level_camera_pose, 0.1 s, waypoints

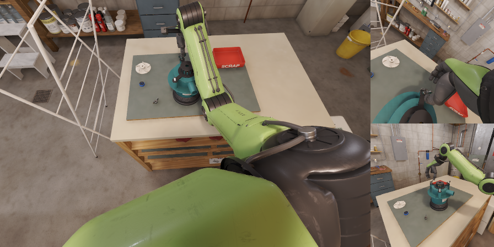R -13 464 598, 0 100 4, -13 -4 99, 40, tips 15 19 124, 24 74 125, 6 74 125, -10 40 66. Base. Head -24 63. Camera 695, 0 89 45, 100 0 0
R497616400500600504487496599040t500500500i500500500m500500500r500500500 B500500500 E500500

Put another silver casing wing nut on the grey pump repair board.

R497617400499600503487497599035t500504500i500496500m500495500 E503499
